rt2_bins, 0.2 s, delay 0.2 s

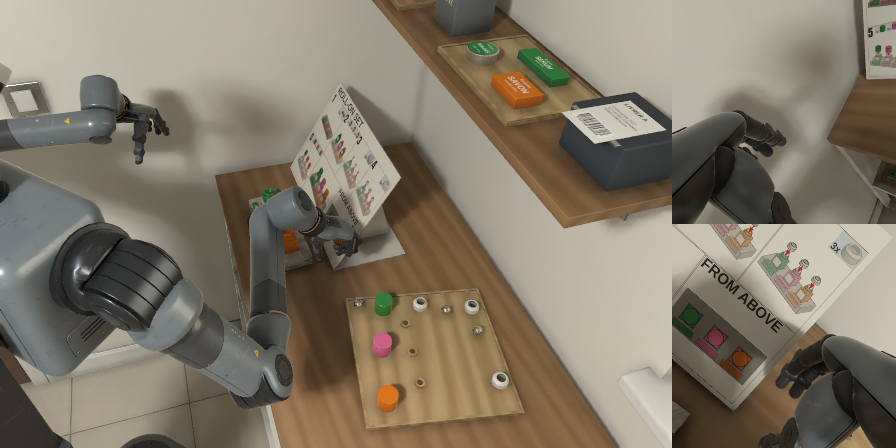R 565 -260 101, 1 0 -100, 79 -61 0, 49, tips 17 14 124, 26 79 125, 6 80 125, -13 40 66. L 544 236 237, 1 0 -100, -97 -26 -1, 96, tips 17 13 122, 29 -106 123, 6 -107 125, -18 -107 121. Camera -224 -674 1059, 64 33 -70, 48 -88 2

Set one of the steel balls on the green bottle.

0 131 90 125 128 129 133 123 128 128 128 128 128 128 128 128 128 128 128 128 128 128 128 128 128 128 0 128 128 128 128 128 128 128 128 128 128 128 128
